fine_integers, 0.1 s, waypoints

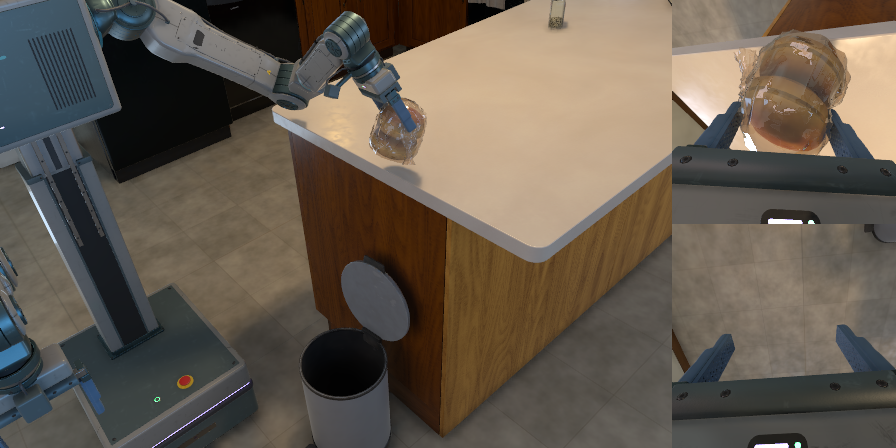R 725 -239 933, 0 0 -100, 0 100 0, 110. L 578 566 1043, 31 35 -89, -93 29 -21, 86. Camera 1357 -173 1590, -65 46 -60, 63 77 -9
72500,-23920,93321,-7,-31412,24,11000,57834,56583,104329,-16256,21130,1215,8634

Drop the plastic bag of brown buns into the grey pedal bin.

72472,-23957,93378,-11,-31420,6,11000,60824,47244,100401,-13815,22358,171,8456
